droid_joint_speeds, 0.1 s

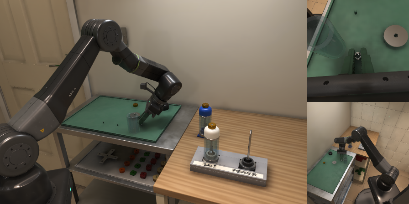R joints -37 63 57 30 88 -137, 461 374 31, -62 16 -77, 25 97 0, 11. Torso joints 475. Base. Camera 364 -651 603, 14 89 -43, 98 -19 -7

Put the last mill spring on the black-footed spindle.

[0.04, -0.12, 0.01, 0.02, 0.08, 0.10, 1.00, 0.001, 0.000, 0.000, 0.00]
